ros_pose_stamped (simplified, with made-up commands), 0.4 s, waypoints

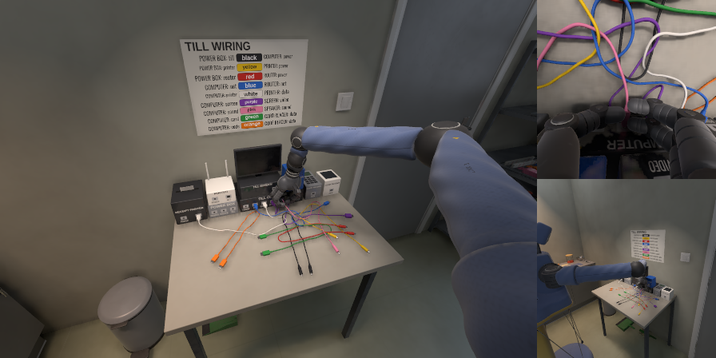R 908 -341 832, 14 14 -98, -6 99 13, 2, tips 0 -13 159, 15 10 159, -15 12 160. Base. Head -17 32. Camera 142 -33 1496, 81 -24 -54, -29 -96 0
pose: {position: {x: 0.9080, y: -0.3408, z: 0.8317}, orientation: {x: -0.023, y: 0.995, z: 0.069, w: 0.070}}
gripper: {position: 0.0022}
thumb: {thumb_x: 0.0000, thumb_y: -0.0134, thumb_z: 0.1587}
index: {index_x: 0.0152, index_y: 0.0104, index_z: 0.1592}
middle: {middle_x: -0.0152, middle_y: 0.0121, middle_z: 0.1605}
base: {forward: 0.0000, left: 0.0000, turn_left: 0.000}
head: {pan: -0.296, tilt: 0.561}

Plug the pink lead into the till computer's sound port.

pose: {position: {x: 0.9182, y: -0.3408, z: 0.8330}, orientation: {x: -0.023, y: 0.995, z: 0.068, w: 0.072}}
gripper: {position: 0.0004}
thumb: {thumb_x: 0.0000, thumb_y: 0.0003, thumb_z: 0.1498}
index: {index_x: 0.0152, index_y: 0.0009, index_z: 0.1537}
middle: {middle_x: -0.0152, middle_y: -0.0001, middle_z: 0.1534}
base: {forward: 0.0002, left: 0.0000, turn_left: 0.000}
